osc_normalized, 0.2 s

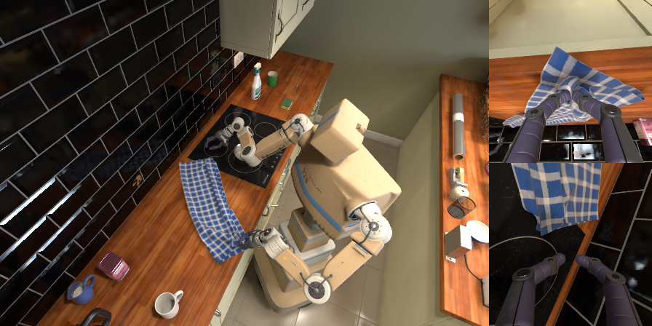R 420 -591 980, 73 -13 -67, 66 -12 74, 15, tips 0 -16 146, 0 16 147. L 425 10 938, 41 -46 -79, 74 67 -1, 0, tips 0 9 147, 0 -6 148. Camera 625 515 2165, -24 -60 -77, -94 34 3

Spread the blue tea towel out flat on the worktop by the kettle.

[0.000, 0.000, 0.000, 0.000, 0.000, 0.000, 0.76, 0.000, 0.000, 0.000, 0.000, 0.000, 0.000, -0.008, 0.003, 0.037, 0.000, 0.000, 0.000, 1.00, 0.000, 0.000, 0.000, 0.000, -0.006, 0.000]
